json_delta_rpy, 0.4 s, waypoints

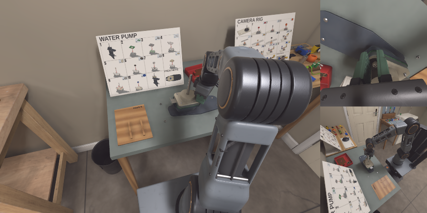R 435 -150 98, 2 3 -100, -66 75 1, 15. Base. Head -14 49. Camera 16 147 590, 64 -16 -75, -25 -97 0

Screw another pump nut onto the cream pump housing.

{"arm": {"position": {"x": 11.1, "y": -4.6, "z": -0.2}, "rotation": {"roll": -1.8, "pitch": -0.6, "yaw": 52.8}}, "base": {"forward": -0.1, "left": 0.0, "turn_left": 0.0}}
